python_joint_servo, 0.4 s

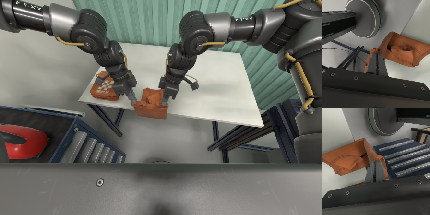R joints 100 14 -96 110 -66 16 106, 418 -11 188, -19 26 -95, -97 8 21, 3. L joints 114 26 -119 116 -50 24 89, 427 125 188, -22 -23 -95, 97 -7 -21, 2. Torso joints 738. Base. Head 0 58. Camera 119 1 620, 53 0 -85, 0 -100 0
right.servo_j([1.741, 0.242, -1.683, 1.918, -1.156, 0.287, 1.844])
right.gripper.move(0.003)
left.servo_j([1.981, 0.445, -2.074, 2.028, -0.881, 0.423, 1.559])
left.gripper.move(0.002)
torso.move(0.738)
base.move(0.000, 0.000, 0.000)
head.move(0.003, 1.011)

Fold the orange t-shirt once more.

right.servo_j([1.749, 0.211, -1.754, 1.672, -1.158, 0.403, 1.634])
right.gripper.move(0.004)
left.servo_j([1.948, 0.367, -2.111, 1.775, -0.910, 0.559, 1.413])
left.gripper.move(0.003)
torso.move(0.739)
